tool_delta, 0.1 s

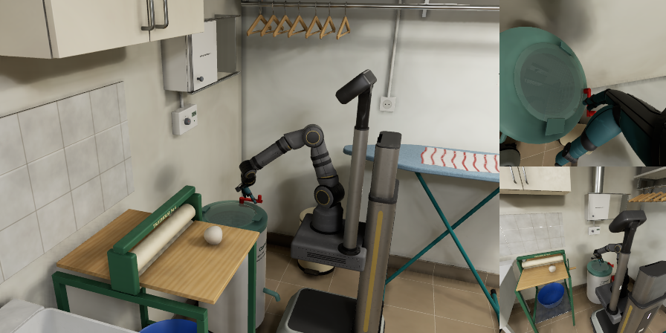R 9 907 1876, 37 93 6, -43 11 89, 81, tips 13 -10 103, 18 90 104, 3 89 105. Camera 1683, 0 37 93, 100 -1 0

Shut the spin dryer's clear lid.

done
